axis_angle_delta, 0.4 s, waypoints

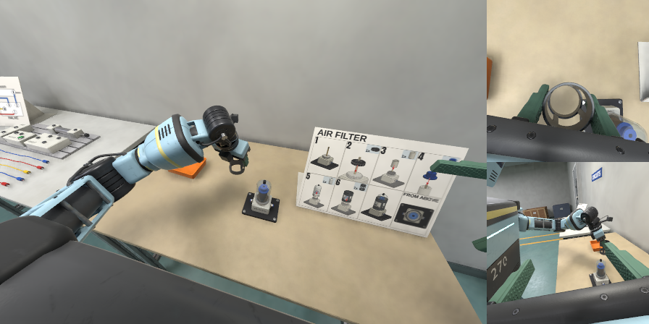R 342 -231 1226, 6 100 -7, 99 -5 9, 110. L 566 160 1015, 41 -9 -91, -23 -97 -1, 58. Base. Head 15 42. Camera 141 22 1409, 71 20 -67, 26 -96 0

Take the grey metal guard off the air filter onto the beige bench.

right position: 0.0 0.0 0.0
left position: 1.3 2.5 -5.7; rotation: -0.01 0.03 1.00 4.1; gripper: 4.9
base: 0.0 0.0 0.0
head: -0.1 0.0
